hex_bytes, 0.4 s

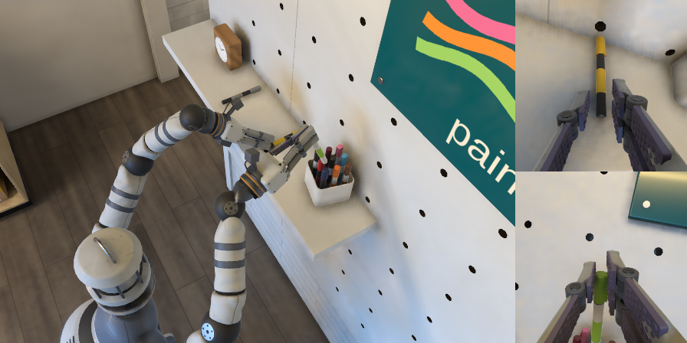R 103 814 686, 73 -32 61, 57 -21 -79, 12. L 11 1055 873, 79 59 17, 46 -38 -80, 25. Camera 2330, 0 81 58, 100 0 0

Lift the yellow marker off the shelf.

71388C95B8137D8819F0C7F88048B17EF7B9800CA1
